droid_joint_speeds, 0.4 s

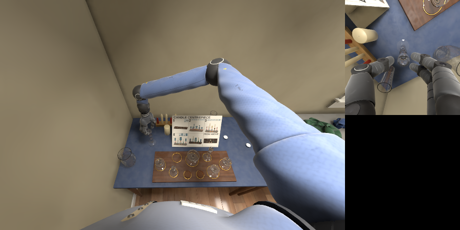R joints 87 2 -110 89 -70 -3 34, 684 180 214, 0 0 -100, -80 60 0, 41, tips 0 -33 176, 15 30 178, -15 30 178. Torso joints 904. Base. Camera 138 -3 978, 68 -1 -74, -1 -100 0

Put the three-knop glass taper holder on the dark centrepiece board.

[-0.05, -0.01, -0.03, -0.04, 0.03, -0.03, -0.03, 0.82, 0.000, 0.013, 0.000, 0.000, -0.015, 0.000, 0.000, -0.015, 0.000, 0.000, 0.000, 0.000, 0.000]
